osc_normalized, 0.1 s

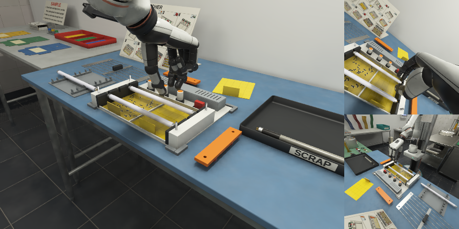R 622 144 132, 12 -2 -99, 99 0 12, 28, tips 21 42 176, 34 91 178, 9 91 178, -14 57 94, -30 56 85. Base. Camera 182 -231 380, 67 55 -50, 64 -77 1

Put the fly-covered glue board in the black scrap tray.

[-0.054, 0.135, 0.001, -0.005, -0.015, -0.002, 0.59, 0.000, 0.000, 0.000, 0.000, 0.000, 0.000, 0.000, 0.000, 0.000, 0.000, 0.000, 0.000, 0.000, 0.000, 0.000, 0.000, 0.000, 0.000]
